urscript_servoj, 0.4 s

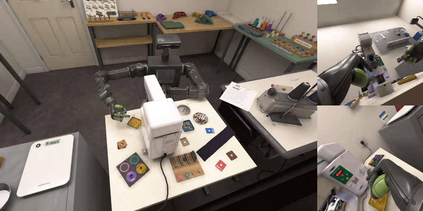R joints 91 74 -79 96 119 -23 57, 584 -289 856, 35 92 -18, 94 -35 0, 0, tips 21 44 80, 17 48 125, 6 44 74, -10 40 66, -22 39 60. L joints 96 7 -103 119 -25 -98 105, 465 -121 831, 91 -36 -20, -21 1 -98, 5, tips 15 -33 124, 16 -61 125, 7 -44 71, -10 -39 65, -21 -39 59. Torso joints 52. Base. Camera 1118 -190 1515, -67 10 -73, 10 99 4
servoj([1.5906, 1.3001, -1.3751, 1.6741, 2.0709, -0.4005, 0.9985]) # right
rq_move(255) # right
set_thumb([0.021, 0.044, 0.080]) # right
set_index([0.017, 0.048, 0.125]) # right
set_middle([0.006, 0.044, 0.074]) # right
set_ring([-0.010, 0.040, 0.066]) # right
set_little([-0.022, 0.039, 0.060]) # right
servoj([1.6682, 0.1223, -1.7922, 2.0775, -0.4393, -1.7070, 1.8410]) # left
rq_move(241) # left
set_thumb([0.015, -0.033, 0.124]) # left
set_index([0.016, -0.061, 0.125]) # left
set_middle([0.007, -0.044, 0.071]) # left
set_ring([-0.010, -0.039, 0.065]) # left
set_little([-0.021, -0.039, 0.059]) # left
set_torso([0.052])
set_base([0.000, 0.000, 0.0000])

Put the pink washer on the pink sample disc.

servoj([1.5905, 1.2999, -1.3745, 1.6734, 2.0718, -0.4006, 0.9975]) # right
set_middle([0.006, 0.043, 0.075]) # right
servoj([1.6929, 0.2248, -1.5649, 2.2295, -0.0892, -1.7294, 1.7309]) # left
rq_move(242) # left
set_index([0.016, -0.060, 0.125]) # left
set_middle([0.006, -0.044, 0.073]) # left
set_ring([-0.010, -0.040, 0.065]) # left
set_little([-0.021, -0.039, 0.060]) # left
